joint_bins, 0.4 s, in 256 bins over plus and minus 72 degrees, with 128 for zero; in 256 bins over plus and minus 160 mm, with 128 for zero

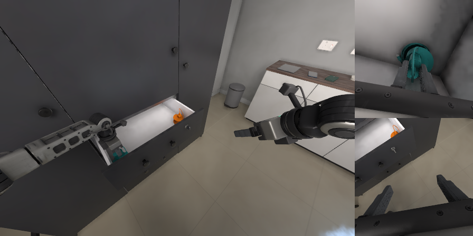R joints 107 73 -111 135 63 -54 -133, 424 -207 321, 56 26 -79, 42 -91 0, 94. L joints 36 51 -50 85 -120 81 -14, 442 340 80, 0 0 -100, -63 -78 0, 24. Torso joints 443. Base. Head 6 42. Camera 124 8 623, 74 7 -67, 10 -100 0

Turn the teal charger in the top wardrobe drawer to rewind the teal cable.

128 128 128 128 128 128 128 218 132 127 124 127 129 128 102 1 128 128 128 128 128 128
